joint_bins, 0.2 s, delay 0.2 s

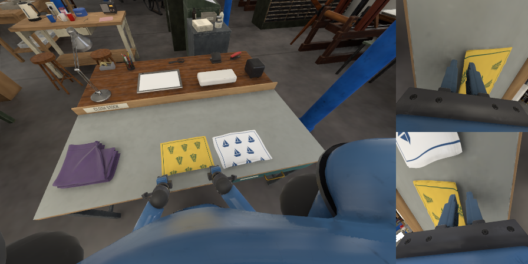R joints -24 -33 121 -17 -54 -60, 354 -155 850, 61 0 -79, -79 0 -61, 20. L joints -31 -31 120 -22 -58 -52, 355 131 851, 61 0 -80, 80 0 61, 21. Torso joints 736. Base. Head -11 55. Camera 101 -14 1651, 56 -11 -82, -20 -98 0

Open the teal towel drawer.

128 129 132 131 119 125 64 130 130 133 135 117 121 65 128 128 128 128 128 128
